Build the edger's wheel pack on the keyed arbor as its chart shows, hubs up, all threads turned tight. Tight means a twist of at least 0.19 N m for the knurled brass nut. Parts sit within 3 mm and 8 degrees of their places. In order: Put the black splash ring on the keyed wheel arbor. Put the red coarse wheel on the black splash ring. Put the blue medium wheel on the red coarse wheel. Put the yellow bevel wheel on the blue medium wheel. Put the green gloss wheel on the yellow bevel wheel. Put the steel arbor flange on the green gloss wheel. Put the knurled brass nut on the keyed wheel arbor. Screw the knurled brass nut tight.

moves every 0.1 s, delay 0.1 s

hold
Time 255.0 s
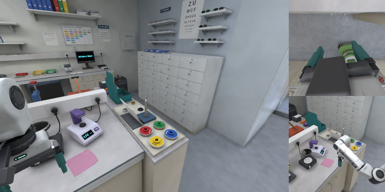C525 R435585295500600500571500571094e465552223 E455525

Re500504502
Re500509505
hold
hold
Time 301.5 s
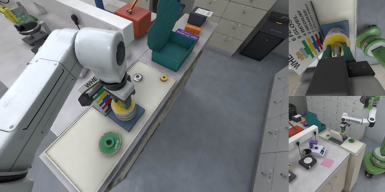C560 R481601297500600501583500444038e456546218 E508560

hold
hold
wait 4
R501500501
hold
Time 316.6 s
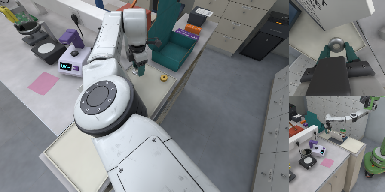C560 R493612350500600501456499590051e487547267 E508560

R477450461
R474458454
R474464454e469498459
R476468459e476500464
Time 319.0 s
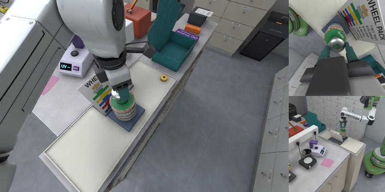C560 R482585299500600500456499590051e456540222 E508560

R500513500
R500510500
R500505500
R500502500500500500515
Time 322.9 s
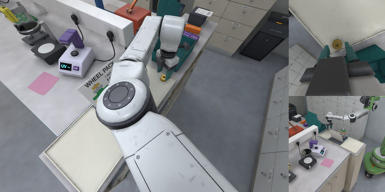C560 R525621347500600500441500581051e494554271 E508560

R500519500500500501500
R500510500
R500503500
hold
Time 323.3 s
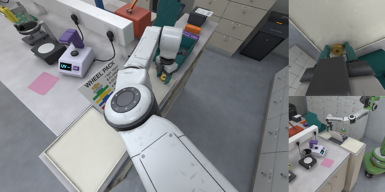C560 R525628347500600500441500581051e496558271 E508560

R500500500500500500475
hold
hold
hold
hold
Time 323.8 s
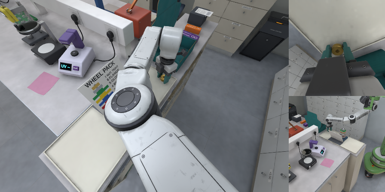C560 R525628347500600500441500581037e496558271 E508560

hold
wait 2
R500487499
R499475498e492486500
R494465494500499500500e485482496
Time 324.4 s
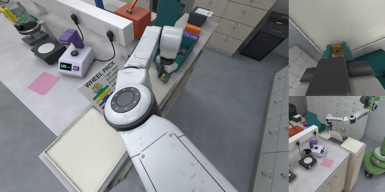C560 R525627347500600500441500581037e496557270 E508560

R488462487500498500500e478482490
R480462478500497499500
R473464469500496499500
R467463463499495500500
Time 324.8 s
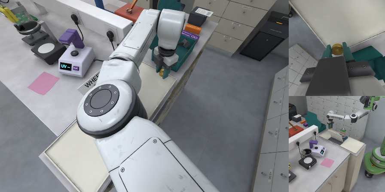C560 R520611342500600500439499579037e486550266 E508560

R465461461499494500500e464485465
R464460460499494500500e466482463
R464460460499495500500e469482462
R467463463499495500500e474484464
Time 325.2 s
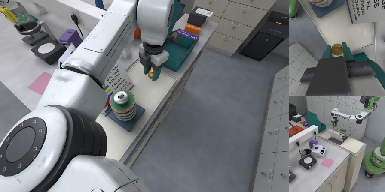C560 R506596326500600500433500574037e471545251 E508560

R471467467500496500500e480493467
R478475475500497500500
R484483483499498500500
R492491492
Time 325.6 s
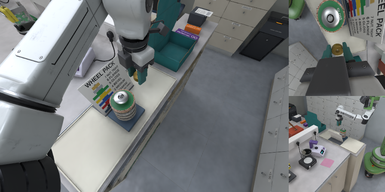C560 R493582312500600501429499570037e462541237 E508560

R497496497500499500500
hold
hold
hold
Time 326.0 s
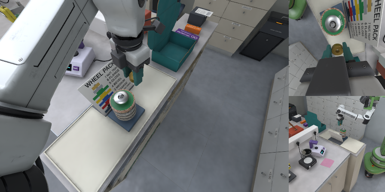C560 R491580309500600500428500569037e461540235 E508560

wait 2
R494501492500497500500
R487502484500493500500
R481502479500490499500e490499475
R479502477500489499500e489491472
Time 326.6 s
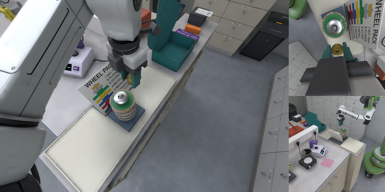C560 R489580306499600500424500565037e460541231 E508560

R481503478500490500500e490492472
R485504483500492500500
R492508490499495500500
R497510496
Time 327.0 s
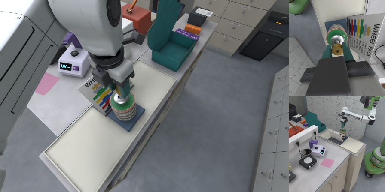C560 R481582298500600500416500554037e456539220 E508560

R499510499
R500509500
R500508500
hold
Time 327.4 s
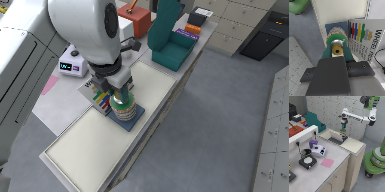C560 R480586296500600499415500552037e456541219 E508560

hold
R499501502501524500500
R498501503501549500500e499494499
R498501504500559500500
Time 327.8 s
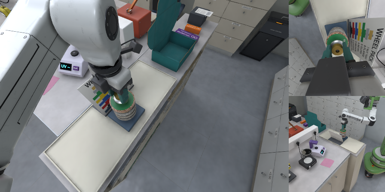C560 R480587296500600499422500563037e456542219 E508560

R499501505500560500500e500492504
R500501505500560500500e500494503
R501501505500560499500e500494503
R501501505500560499500e501497505
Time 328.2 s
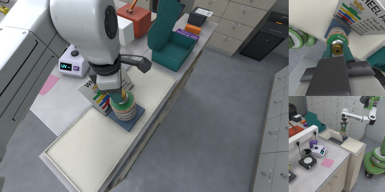C560 R479587298500600500498500600037e456538220 E508560

R502501505500560500500e502503506
R503501505500560500500e501503503
R504501504500560500500e501499504
R505501503500560500500e501502503
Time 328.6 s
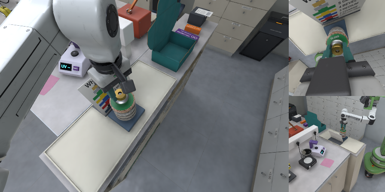C560 R480587299500600499575500566037e456538221 E508560

R505501502500560499500
R505501501500560499500
R505501501501560499500
R505501500501560499500
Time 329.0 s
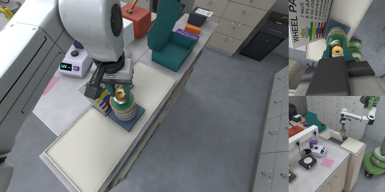C560 R481587300500600499599500484037e456539222 E508560

R504501499500560499500
R504501498500560499500
R503501498500560499500e499497498
R502501497500560499500
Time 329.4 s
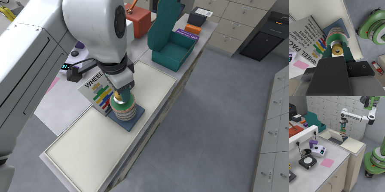C560 R482587299499600499551500414037e456539222 E508560

R501501497500561499500
R500501497500561499500
R500501497500560499500
R499501498500560499500
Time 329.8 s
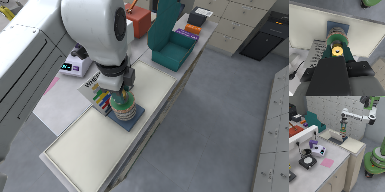C560 R483587297499600500466500406037e456537220 E508560

R498501498500560499500
R497501499500560499500e499497497
R497501500500556500510
R498501500500536500500
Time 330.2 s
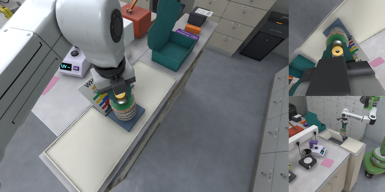C560 R482587296500600500406500466037e455537218 E508560

R500501501500514500500
hold
hold
hold
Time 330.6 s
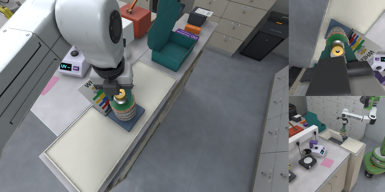C560 R481587296500600500400500497047e455537218 E508560

R500499500500496500500
R501499500500475500500e500500500
R503499501500453500500
R504500502500443500500e501503503
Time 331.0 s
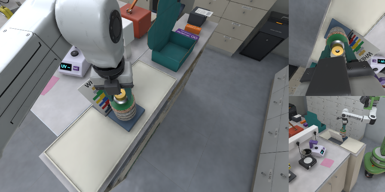C560 R481587296500600500402500482047e455537218 E508560

R503500502500440500500e501503503
R502500502500439500500
R501500503500440500500
R500500503500440500500e501502503
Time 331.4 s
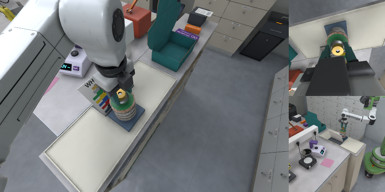C560 R482587297500600500450500413047e456539220 E508560

R500499503500440501500
R499499503500440501500
R499500502500439500500
R498500501500439500500e501505501
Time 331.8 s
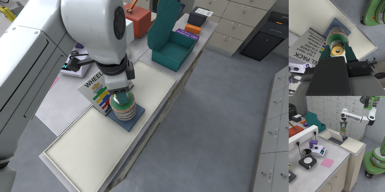C560 R482587299500600500535500406047e456540221 E508560

R498500501500440500500
R498500501500440500500
R498500500500440500500e501506500
R498499499500440500500
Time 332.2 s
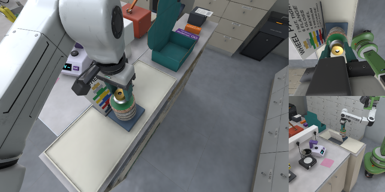C560 R481587299500600500595500469047e457544222 E508560

R498499499500440500500
R499500499500439500500e502508501
R500500498500439500500
R500500498500440500500e502508500
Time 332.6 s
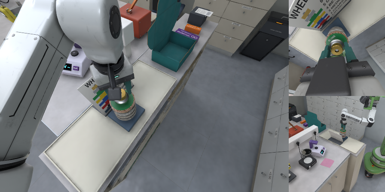C560 R481587299500600500584500554047e458547222 E508560

R500500499500440500500
R501499499500441500500
R501500499500442500500e500499501
R501500499500442500500e498493499
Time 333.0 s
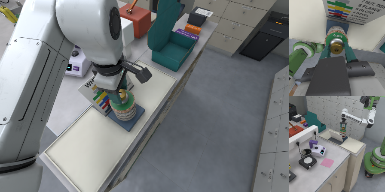C560 R481587298500600500512500599047e459552222 E508560

R500499499500440500500
R501500500500440500500e503509502
R501500500500443500479
R501500500500462500500
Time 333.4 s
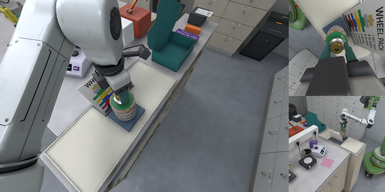C560 R481587298500600500432500573047e459552222 E508560

R500500500500485500500
R500500500500497500500
hold
hold
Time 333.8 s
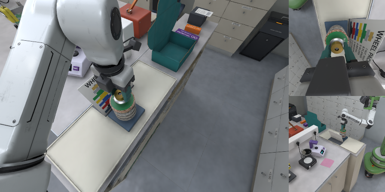C560 R481588298500600500411500546039e460554222 E508560

hold
hold
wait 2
R501499500500525500500e490467495
R500499500500549500500e486448492
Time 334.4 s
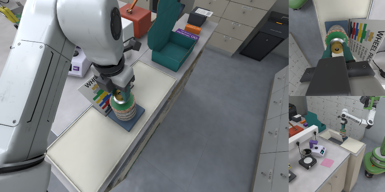C560 R481587298500600500413500549037e460554222 E508560

R500499500500559500500e492462496
R499499500500560500500
R500499500500561500500e499492500
R499499501500561500500
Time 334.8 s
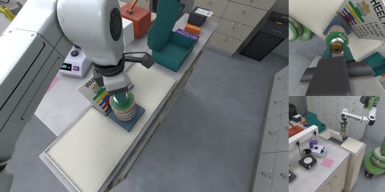C560 R481588298500600500480500598037e456540220 E508560

R499499501500561500500e499492500
R499499502500561500500
R499499502500561500500
R500499502501561500500
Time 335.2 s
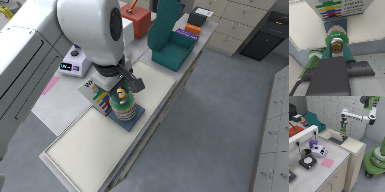C560 R481587298500600499563500577037e456537220 E508560

R500499502501561500500
R500499503501561500500
R500499503501560499500
R500499503501560499500
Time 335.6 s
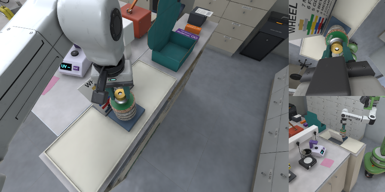C560 R481588297500600499600500500037e456538220 E508560

R501499503501561499500
R501499503501561499500
R502499502501561499500
R502499502501561499500
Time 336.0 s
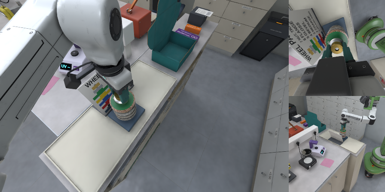C560 R481588298500600499564499423037e456538220 E508560

R502499502501561499500
R502499502501561499500
R502499501500561499500
R502499501500561499500
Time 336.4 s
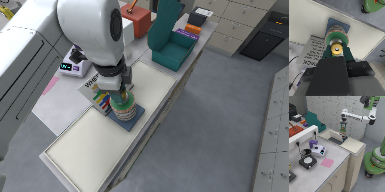C560 R481588298499600500481500402037e456538220 E508560

R502499501500561499500
R502499501500561499500
R502499501500561499500
R502499500500557499510
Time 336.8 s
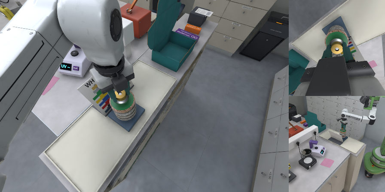C560 R481588298500600500412500452037e456538220 E508560

R501499500500537499500
hold
R501499500500503500500
hold
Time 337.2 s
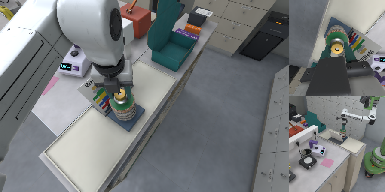C560 R481588298500600500400500494047e456538220 E508560

hold
R500499500500496500500
R500499500500475500500
R500500500500453500500
